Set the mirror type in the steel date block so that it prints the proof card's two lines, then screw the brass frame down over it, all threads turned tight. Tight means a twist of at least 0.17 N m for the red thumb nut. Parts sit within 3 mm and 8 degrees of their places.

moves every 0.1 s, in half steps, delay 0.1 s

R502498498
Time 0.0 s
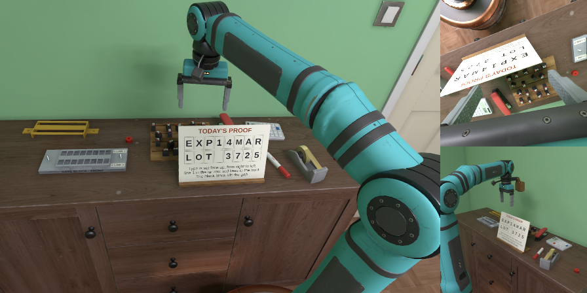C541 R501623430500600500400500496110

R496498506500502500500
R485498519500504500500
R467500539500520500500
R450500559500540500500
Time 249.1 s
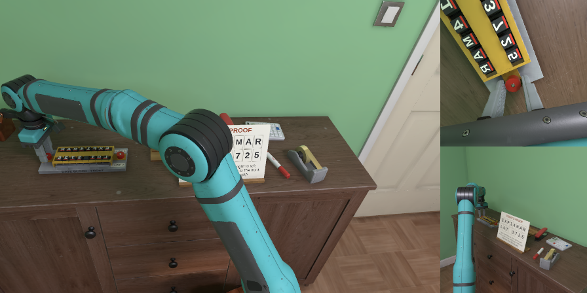C541 R380682432500600500504500400028

R502498498500370500500
R503496499500386500500
R501496498500456500500
R501496498500538500494
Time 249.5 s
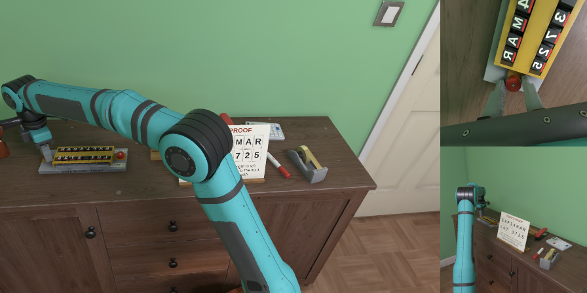C541 R380683432500600500564500423028

R501498499500600500500
R501498498500624500500
R501498498500630500500
R501498498500630500497
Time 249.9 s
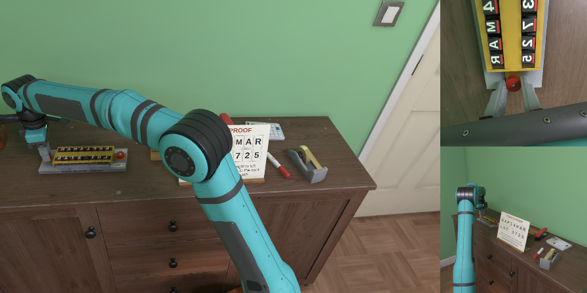C541 R380682432500600500532500405024

R502498498500630500500
R502498498500614502500
R501498498500544502500
R501496497501462502504
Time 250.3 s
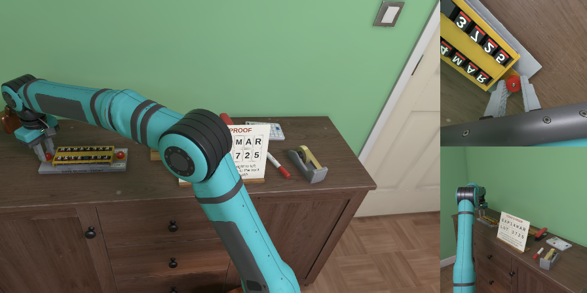C541 R380682432500600500453500412024

R501496497502400499500
R501496497502376499500
R502496500500370500500
R502496500500370500500
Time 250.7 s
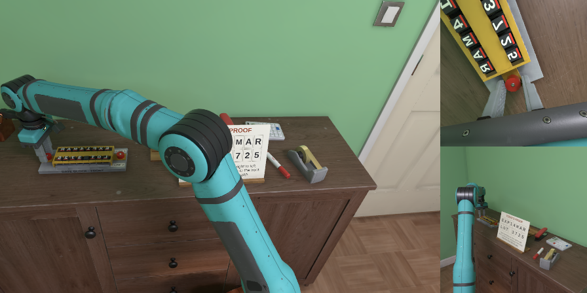C541 R380682432500600500494500400028

R502498500500370500500
R503498499500386500500
R501496498500456500500
R501496498500538500494
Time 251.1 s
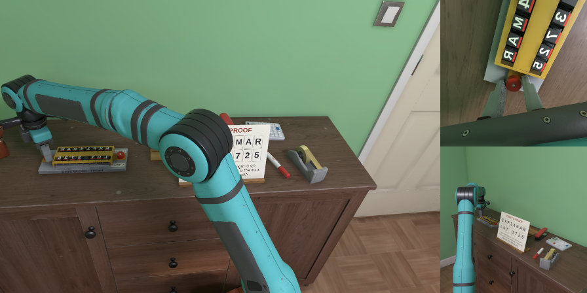C541 R380683432500600501569500428028

R501496499500600500500
R501496498500624500500
R501496498500630500500
R503496499500630500497
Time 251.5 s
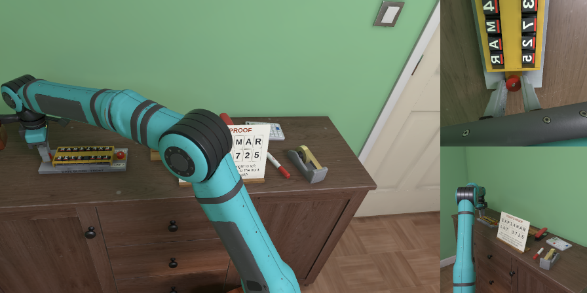C541 R380682432501600500523500403024

R502496498500630502500
R502496498500616502500
R501496498500544500500
R501496497500462500504
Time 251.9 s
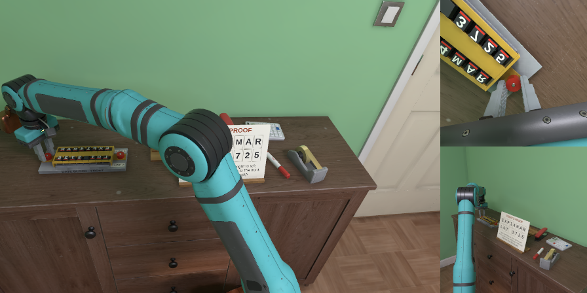C541 R380683432500600500458500409024

R501496497500400500500
R501496497500376500500
R502498500500370500500
R502498500500370500500
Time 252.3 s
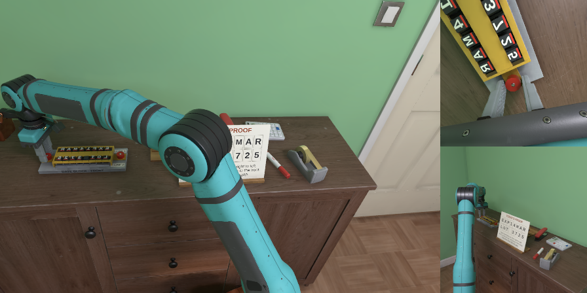C541 R380682432500600500504500400028

R502498498500370500500
R503496499500386500500
R504496498500456500500
R501496498500538500494
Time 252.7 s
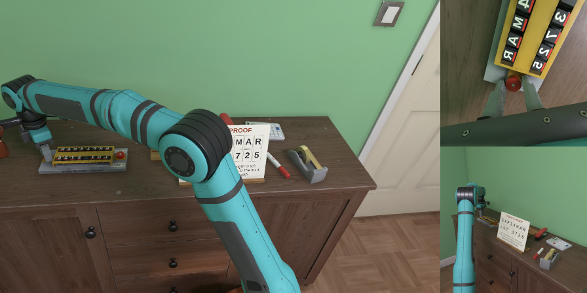C541 R380683432500600500564500423028

R501496499500600500500
R501496498500624500500
R501496498502630501500
R501496498502630501500
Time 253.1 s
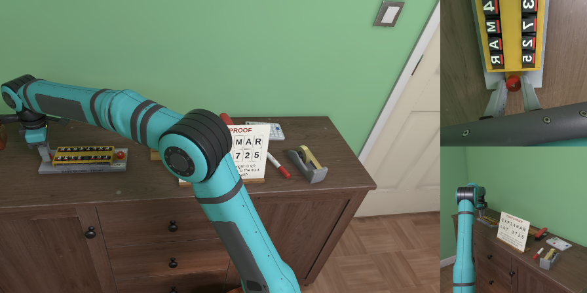C541 R380683432501600500532500405024

R502496498502630502500
R502496498500622502500
R501496498500586502500
R501496497500546500500
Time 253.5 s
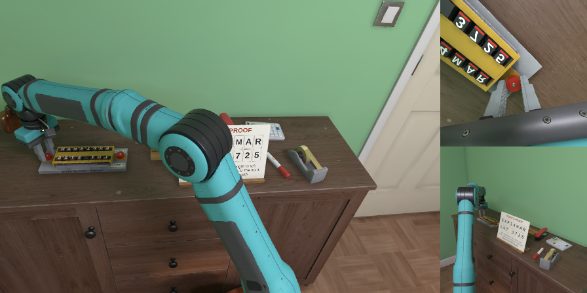C541 R380683432500600500451500413024

hold
hold
R503496498500498500497
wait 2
R502496496500456500505
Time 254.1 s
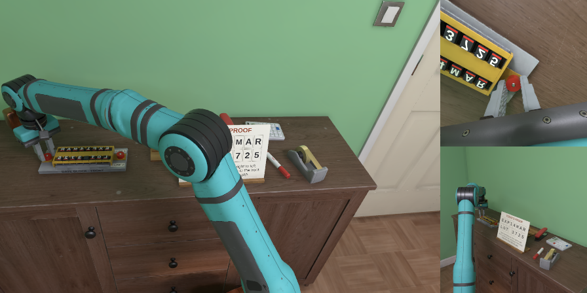C541 R380683432500600500440500420023

R502496496500414500500
R502496496500380500500
R501496497500372500500
R501496498500370500500
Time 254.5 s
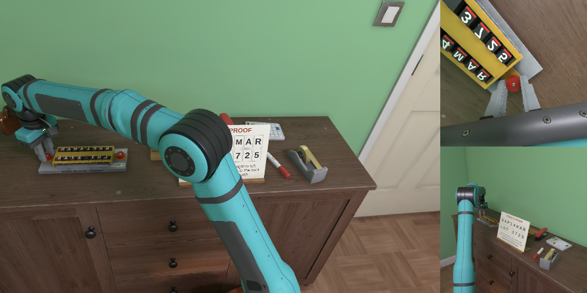C541 R380683432500600500475500403023

R502496498500370500500
R502498498500370500500
R503498499500384500500
R503498499500456500500
